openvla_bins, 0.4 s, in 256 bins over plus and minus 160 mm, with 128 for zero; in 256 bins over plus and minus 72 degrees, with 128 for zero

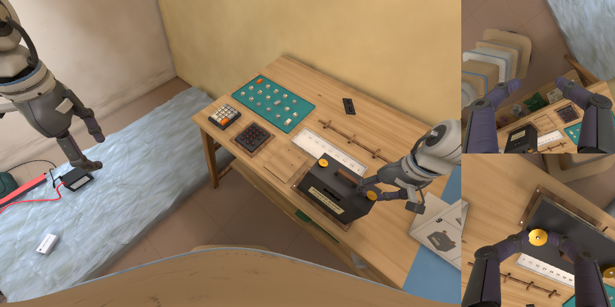R 375 110 522, 0 54 84, -95 -25 16, 20, tips 0 -19 146, 0 18 146. L -261 -7 385, 0 54 84, -26 -81 52, 47, tips 0 32 146, 0 -32 147. Base. Head 0 57. Camera 644, 0 -54 -84

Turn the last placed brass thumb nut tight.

128 127 126 128 111 101 50 128 116 132 128 144 133 128 128 128 128 128 128 94 128 128 128 128 128 128 128 128 128 128 128
